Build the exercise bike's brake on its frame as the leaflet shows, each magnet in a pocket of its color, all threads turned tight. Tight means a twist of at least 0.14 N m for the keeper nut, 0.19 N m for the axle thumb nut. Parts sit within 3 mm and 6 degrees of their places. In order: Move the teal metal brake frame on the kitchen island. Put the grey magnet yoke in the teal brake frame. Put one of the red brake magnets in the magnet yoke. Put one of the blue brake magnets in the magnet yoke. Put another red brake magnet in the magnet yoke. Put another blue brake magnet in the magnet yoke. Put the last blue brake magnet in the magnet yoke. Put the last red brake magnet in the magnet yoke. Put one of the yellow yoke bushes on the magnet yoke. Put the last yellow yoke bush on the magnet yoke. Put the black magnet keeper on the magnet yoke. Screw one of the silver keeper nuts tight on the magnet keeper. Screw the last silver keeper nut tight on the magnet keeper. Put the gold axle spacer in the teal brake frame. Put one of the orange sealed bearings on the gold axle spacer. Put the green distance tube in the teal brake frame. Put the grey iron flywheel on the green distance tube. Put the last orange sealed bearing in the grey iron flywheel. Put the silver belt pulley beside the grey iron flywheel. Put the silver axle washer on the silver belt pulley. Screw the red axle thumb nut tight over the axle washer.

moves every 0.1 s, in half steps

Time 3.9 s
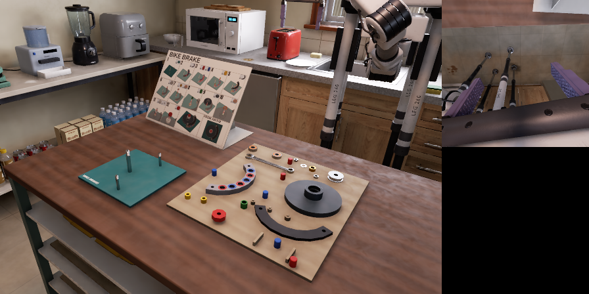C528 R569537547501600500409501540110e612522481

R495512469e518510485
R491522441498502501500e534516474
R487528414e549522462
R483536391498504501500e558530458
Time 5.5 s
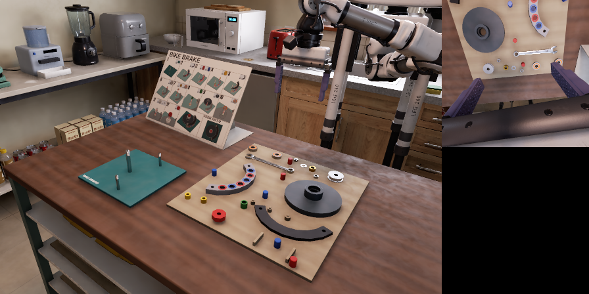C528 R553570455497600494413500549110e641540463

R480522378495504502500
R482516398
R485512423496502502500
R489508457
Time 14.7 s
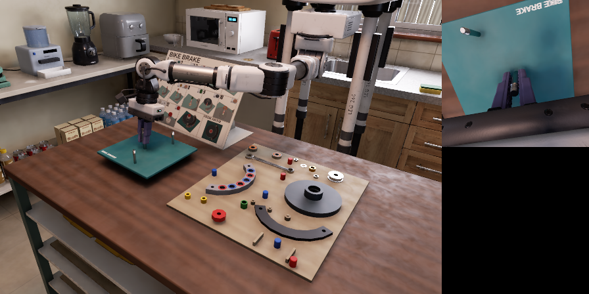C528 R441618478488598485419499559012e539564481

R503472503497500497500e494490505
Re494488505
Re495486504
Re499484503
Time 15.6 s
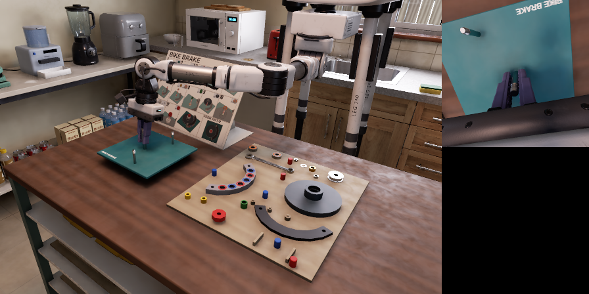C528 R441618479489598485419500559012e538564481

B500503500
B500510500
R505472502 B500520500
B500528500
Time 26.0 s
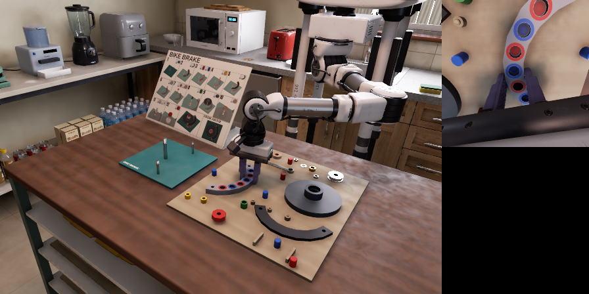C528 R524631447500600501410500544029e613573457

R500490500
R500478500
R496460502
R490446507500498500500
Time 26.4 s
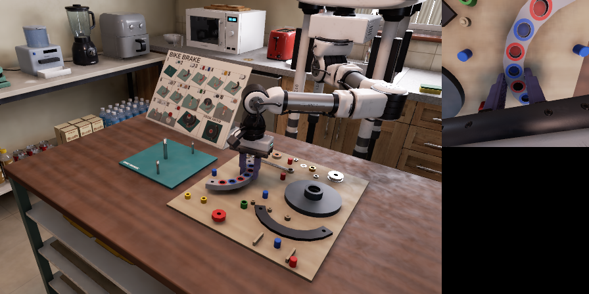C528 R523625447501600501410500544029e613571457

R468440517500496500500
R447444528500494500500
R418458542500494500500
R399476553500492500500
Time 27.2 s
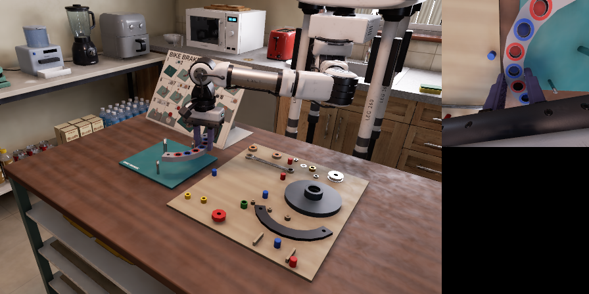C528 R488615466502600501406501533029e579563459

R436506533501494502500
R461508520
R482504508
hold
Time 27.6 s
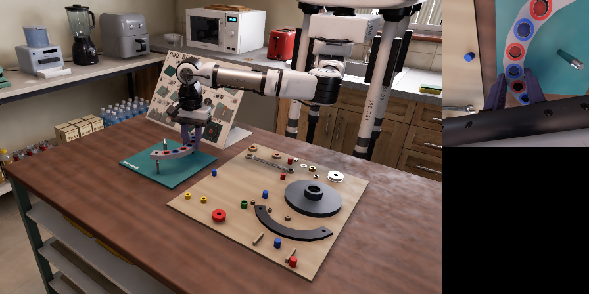C528 R481616470501600501405501532029e570563462

hold
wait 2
R500502500
R500506500
R500508500
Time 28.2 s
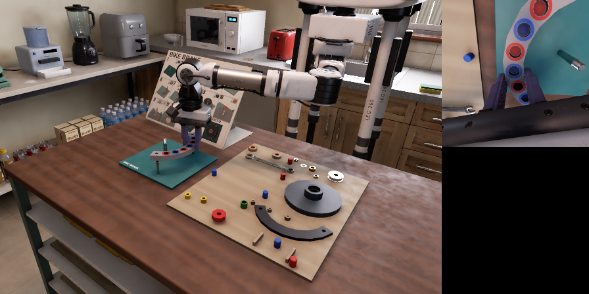C528 R481617470501600501405501532029e570563462

R500510500
R500512500
R502512499
R502510499
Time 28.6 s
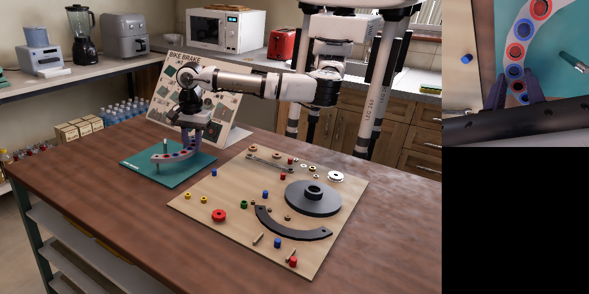C528 R481619470501600501405501532029e570565462

R500510500
R498512501
R500512500
R500510500
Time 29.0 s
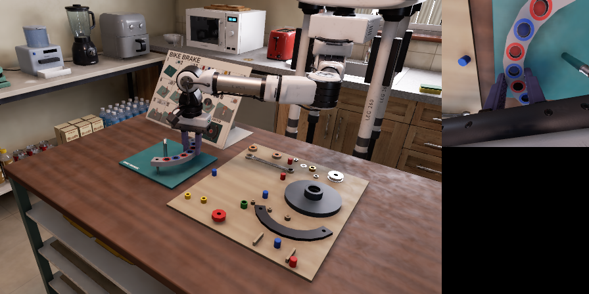C528 R481622470501600501405501532029e570566462

hold
hold
R500500500
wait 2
R500510500
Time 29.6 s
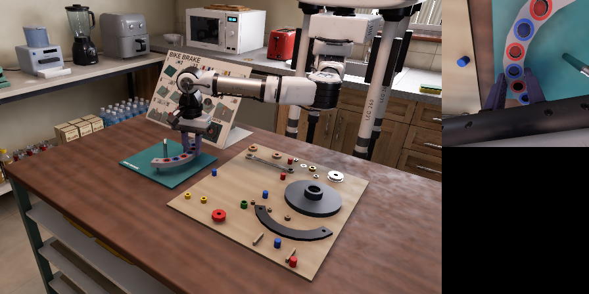C528 R481622470501600501405501532029e570566462

R500524500
R500532500
R500532500
R500524500
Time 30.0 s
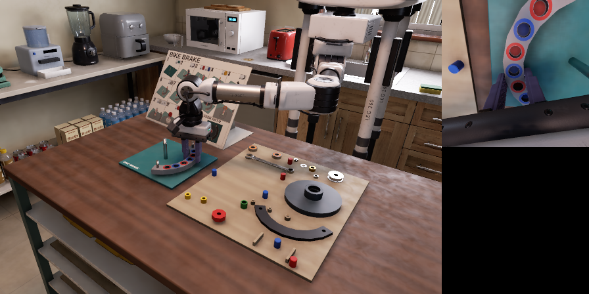C528 R481629470501600501405501532029e570569462

R500514500500500500510
R500506500500500500508
hold
hold
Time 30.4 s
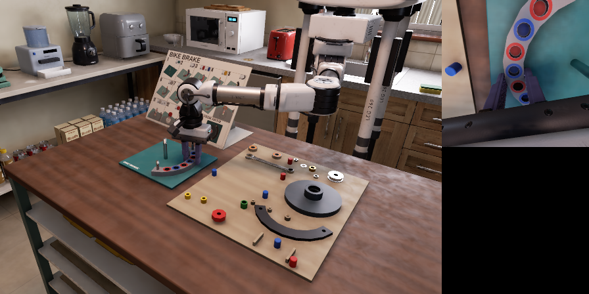C528 R481630470501600501405500532035e570570462

hold
hold
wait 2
R500484500
R504468498500498500500
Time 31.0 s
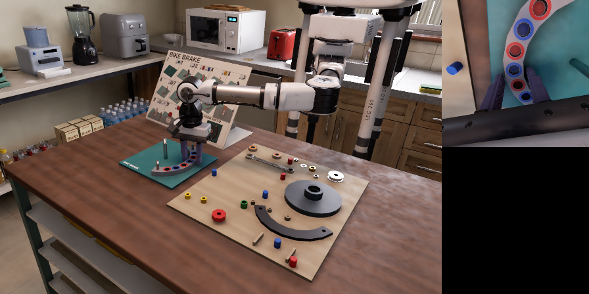C528 R481628470501600501405501532037e570570462

R516462497500492500500
R533470491500486500490
R561484485500474500500
R589494477500462500500
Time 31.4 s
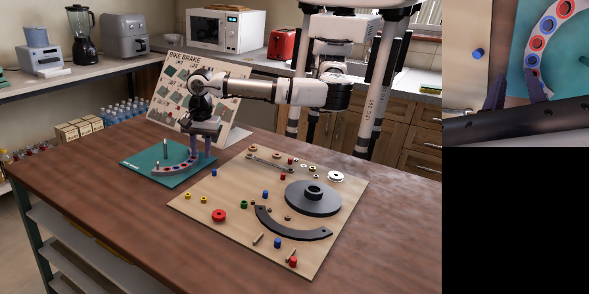C528 R490623468501600501402501517026e577566460

R610498472500452500500
R623500471500446500500
R627500471500444500500
R626500469499444498500
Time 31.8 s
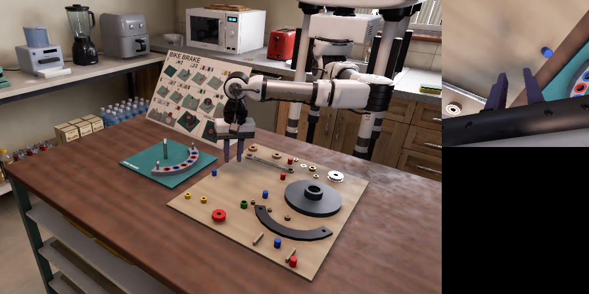C528 R515623461500600500402500479027e602565457

R626500469501444497500
R626502469502444499500e625506524
R617504471502448499500
R598504475499456498500
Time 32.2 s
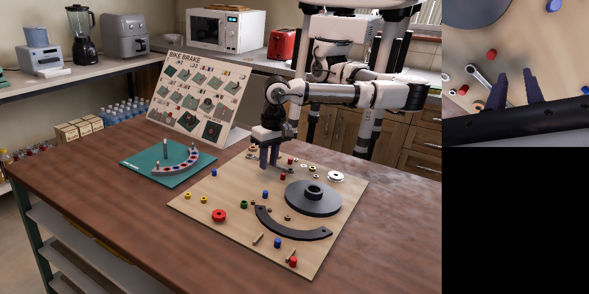C528 R540623455500600501418501443027e628566461

R569502482499470498500
R543502489500482500500
R520502495502490499500
hold
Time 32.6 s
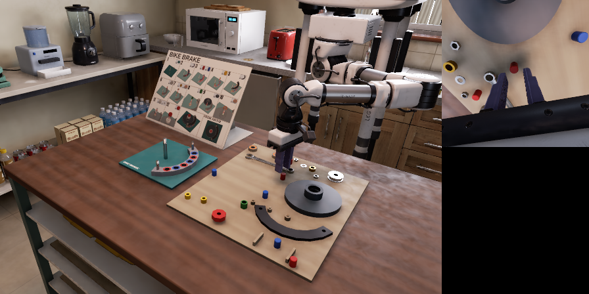C528 R548624453500600501425501433027e638566465

hold
R502504499
R505512498
R505520498
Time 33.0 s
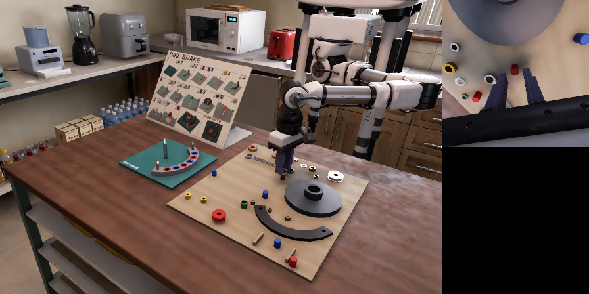C528 R549625452501600501425501434027e638566465

R504524498500502500500
R502520499
R502512499
R500506500
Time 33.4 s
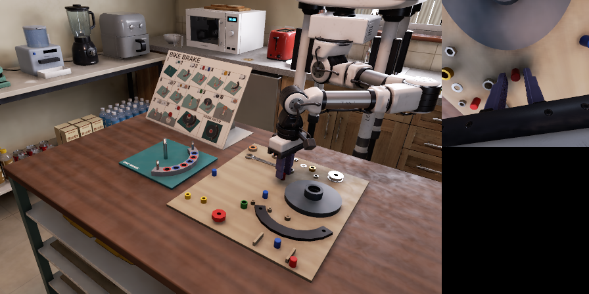C528 R549629452501600501425501434027e638568465

R500502500
hold
R500500500500500500473
hold
hold
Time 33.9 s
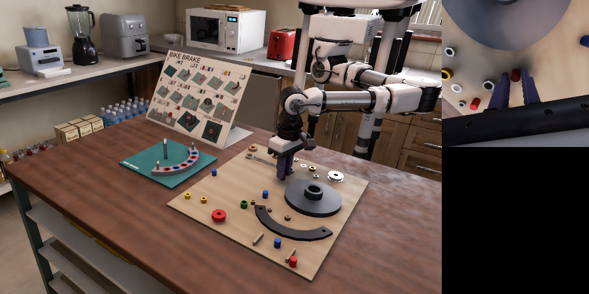C528 R549629452501600501425501434019e638568465

hold
hold
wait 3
R500496500
R500490500
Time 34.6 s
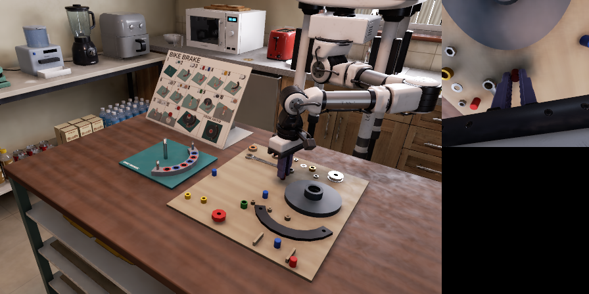C528 R549628452501600501425501434013e638568465

R499480498
R496472500500498500500
R477468502500492500500
R454470501500484500500
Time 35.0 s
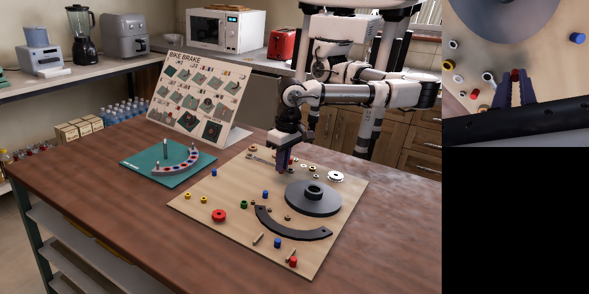C528 R546623452501600501427501431013e637565464

R423478500500474500500
R397486501500464500500
R380492502500458500500
R374498502498456501500
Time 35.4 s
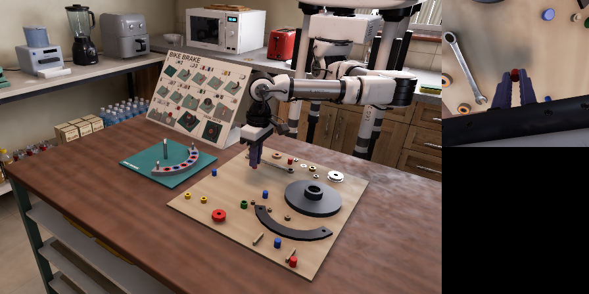C528 R524620453501600501448502415013e617562458

R369500502498454501500
R369500502498454501500
R369500502498454501500
R368500500499454503500
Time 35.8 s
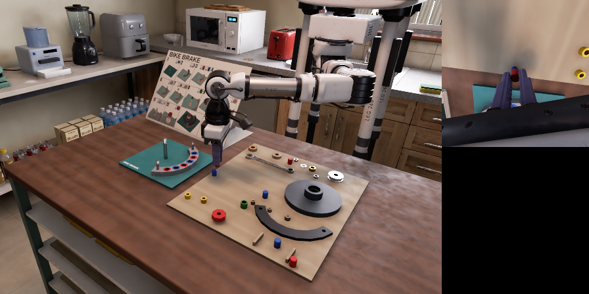C528 R497620454501600501479501402013e590561458

R368500500499454503500
R371502501498454501500
R382506501498458501500
R400508502498464501500
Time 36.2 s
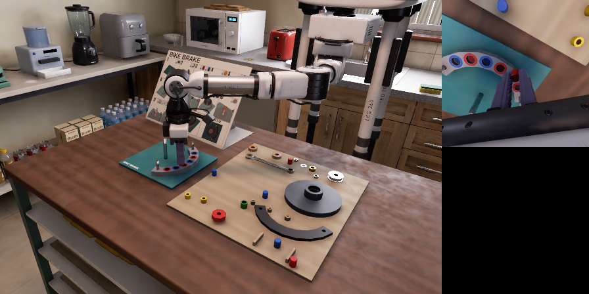C528 R471621454501600501510501401013e563562465

R429512499498476501500
R455514498498486501500
R479512498499492503500
R495504498
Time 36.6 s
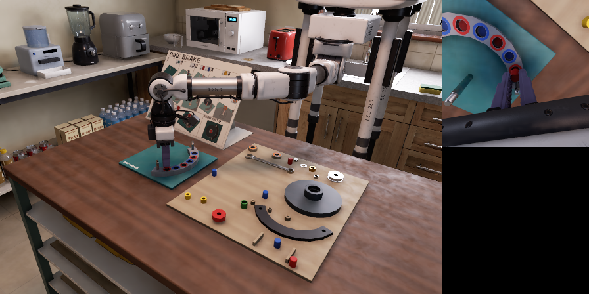C528 R463623454500600500520500402013e551564471

hold
hold
R500500500
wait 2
R500502500
R500504500
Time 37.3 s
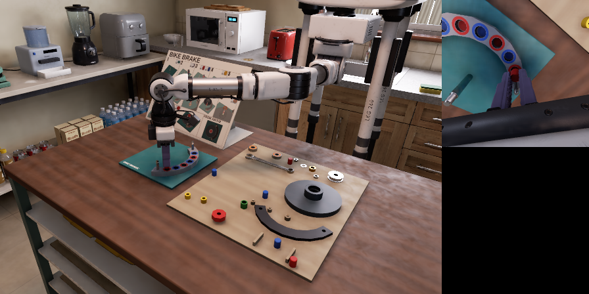C528 R463623454500600500520500402013e552564471

R500508500
R500510500
R500512500
R500512500
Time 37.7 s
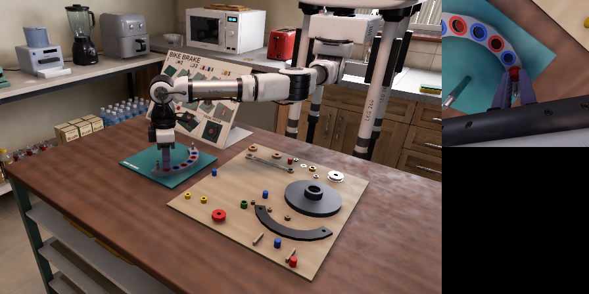C528 R463625454500600500520500402013e552565471

R500512500
R500508500
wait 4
R500502500
hold
hold
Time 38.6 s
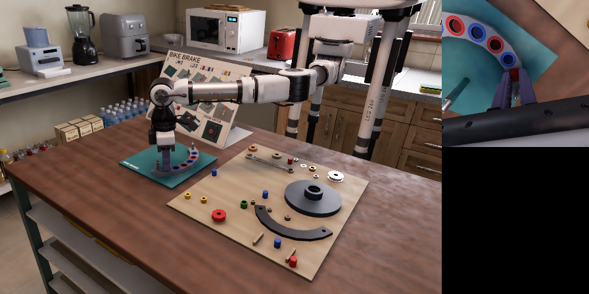C528 R463626454500600500520500402013e552566471

R500504500502500499510
hold
hold
R500502500
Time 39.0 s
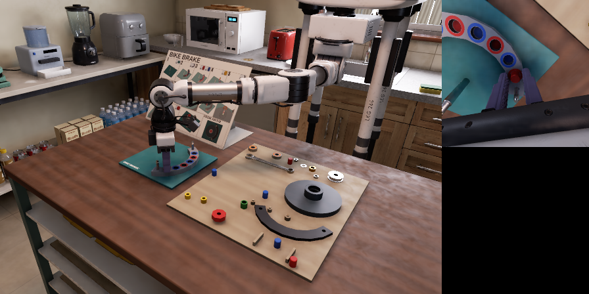C528 R463627454500600501520501402023e552566471

hold
hold
hold
R500484500
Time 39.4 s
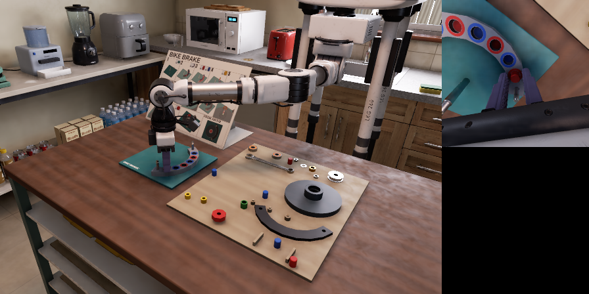C528 R463627454501600501520501402023e552566471

R502470499
R515468500498498501500
R533478500500496500504
R560488501500494500500
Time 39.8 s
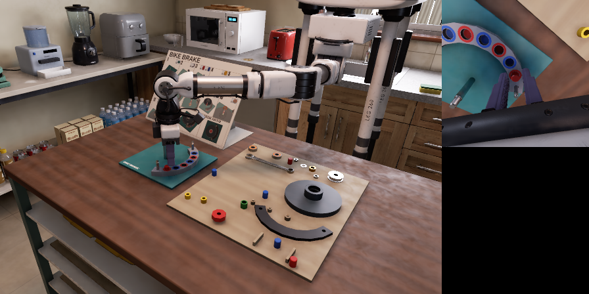C528 R468621454500600501522501402023e555563469

R585498503500492500500e590500457
R605506503499490498500
R611512502501488497500
R598514504502490499500
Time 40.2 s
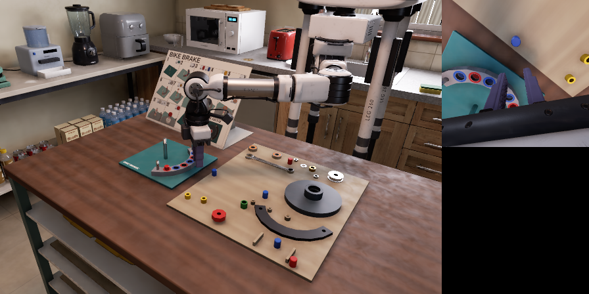C528 R489622455501600500529500404027e576562460

R579514504502492499500
R550510504502494499500
R525506502
R509504500
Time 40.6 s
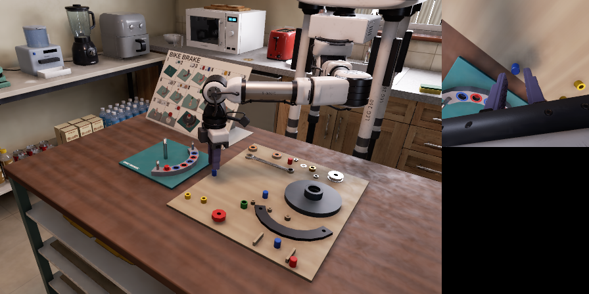C528 R498624455500600501532500405027e588563458

hold
hold
hold
R500504500e502494499
R500510500
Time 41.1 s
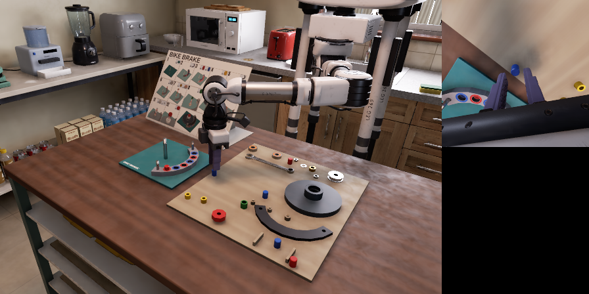C528 R498624455501600501532501405027e588563458

R500518500
R500526500
R500520500
R500512500
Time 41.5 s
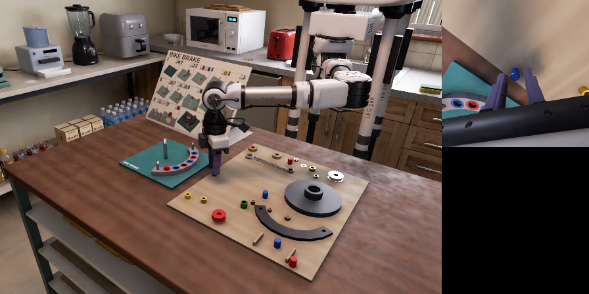C528 R498629455501600501532501405027e588564457

R500506500
R500502500
hold
R500498500500500500473
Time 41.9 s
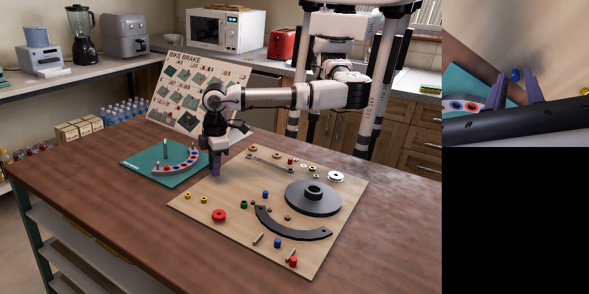C528 R498629455501600501532501405027e588565457

hold
R500500500
hold
hold
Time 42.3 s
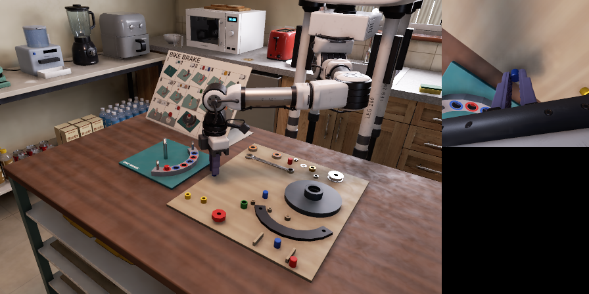C528 R498629455501600501532501405013e588564457

hold
hold
hold
R500484500
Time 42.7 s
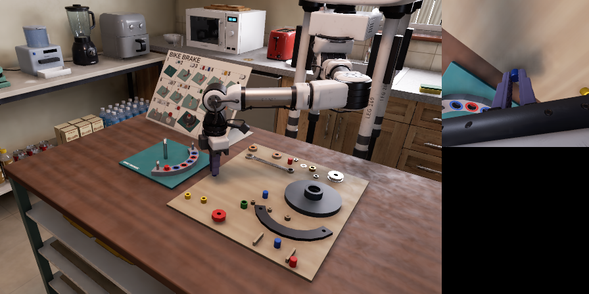C528 R498629455501600501532501405012e588564457

R497466499
R485456500500498500500
R466462502500494500500
R435478503499488498500
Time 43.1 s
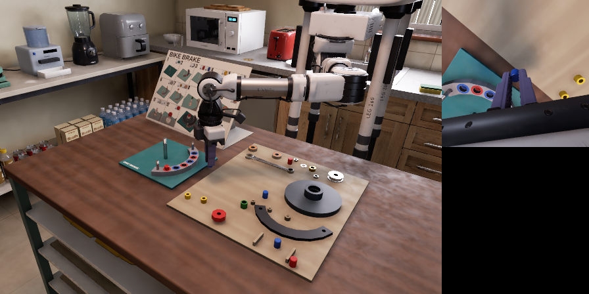C528 R494621455501600501535501406013e585561458

R409492504500484500500
R398502507498484501500
R403506504498484501500
R428512502498488501500
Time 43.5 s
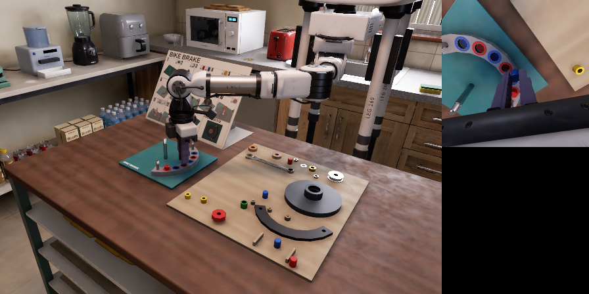C528 R474621457501600501546500411013e565561464

R454514501498492501500
R480510500
R494504501501498502500
hold
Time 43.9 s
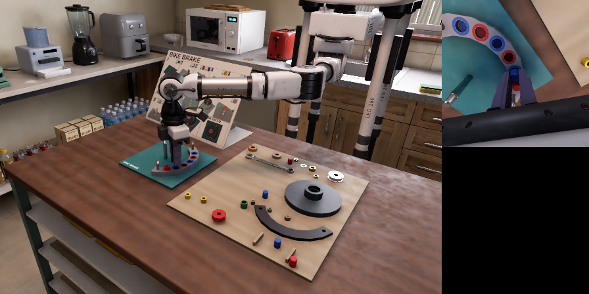C528 R470623457501600501548500412013e559562467

hold
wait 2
R500502500
R500506500
R500510500
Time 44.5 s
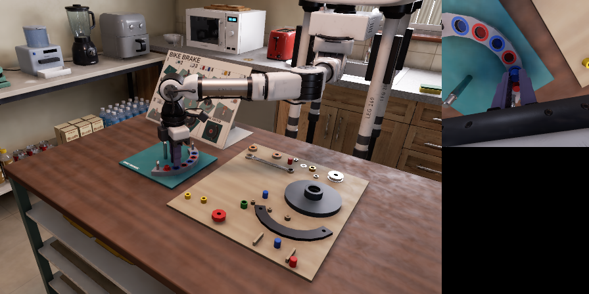C528 R470624457500600501548500412013e559563467

R500512500
R500512500
R500512500
R500508500
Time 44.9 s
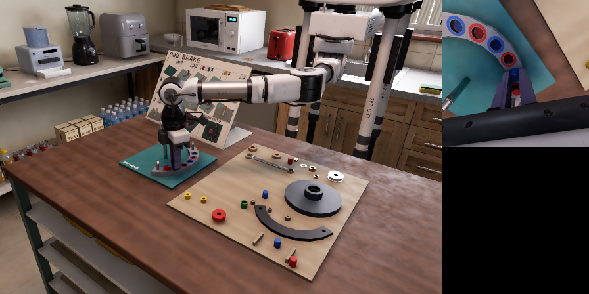C528 R470626457501600501548500412013e559564467

R500504500
hold
hold
R500502500500500500510
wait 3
